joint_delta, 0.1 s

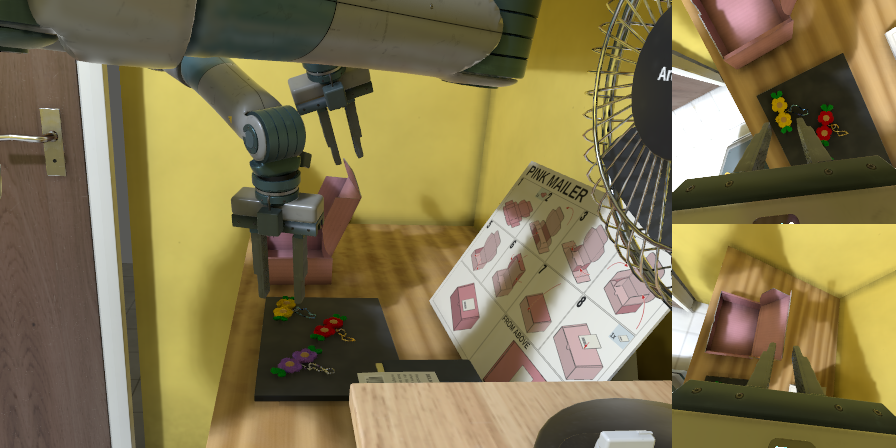R joints 87 20 -85 98 -122 82 28, 725 -9 251, 51 10 -85, 69 -64 34, 30. L joints 88 4 -112 103 -106 75 130, 518 -55 57, 16 8 -98, 45 -89 0, 48. Torso joints 754. Base. Camera -41 -614 416, 74 60 -30, 64 -76 5

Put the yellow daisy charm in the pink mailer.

R500500500499500500500500 L469496498459496500558500 B500500500
